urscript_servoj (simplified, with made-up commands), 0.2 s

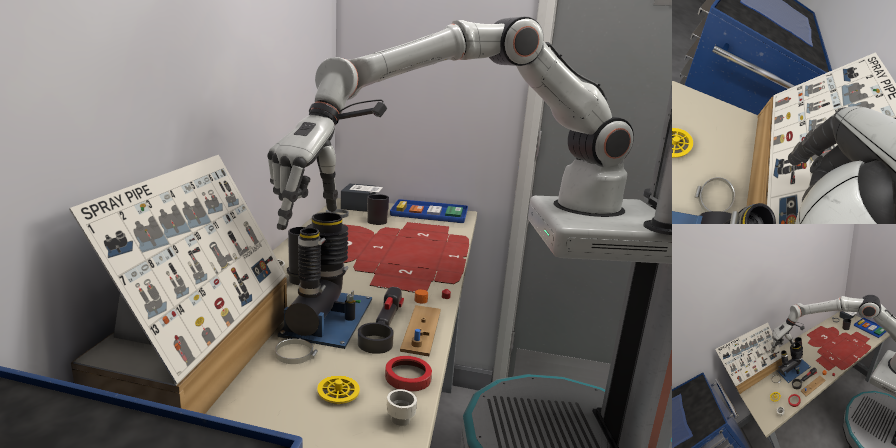R joints -21 44 63 18 56 -71, 739 377 267, -1 2 -100, 49 87 1, 96, tips 21 -14 176, 22 146 177, 9 62 105, -14 57 94, -30 55 85. Torso joints 568. Base. Camera 563 1388 586, 11 -94 -32, -99 -12 1
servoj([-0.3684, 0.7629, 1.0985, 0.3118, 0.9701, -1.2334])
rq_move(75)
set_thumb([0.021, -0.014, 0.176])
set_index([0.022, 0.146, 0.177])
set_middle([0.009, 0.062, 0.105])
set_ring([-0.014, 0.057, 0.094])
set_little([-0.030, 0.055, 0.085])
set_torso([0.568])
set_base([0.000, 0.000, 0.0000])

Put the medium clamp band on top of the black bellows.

servoj([-0.4056, 0.7627, 1.0751, 0.2531, 0.9358, -1.1150])
rq_move(109)
set_thumb([0.021, -0.002, 0.177])
set_index([0.022, 0.130, 0.178])
set_ring([-0.014, 0.058, 0.094])
set_little([-0.031, 0.056, 0.084])
